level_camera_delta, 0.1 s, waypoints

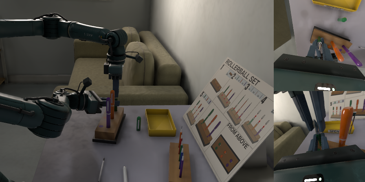R -63 467 984, 88 19 43, 44 -1 -90, 13. L -61 425 985, 0 100 0, 0 0 -100, 23. Base. Camera 548, 2 39 92, 100 -5 0

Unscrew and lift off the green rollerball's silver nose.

R500500500500500501488 L500500500500501500500 B499501500
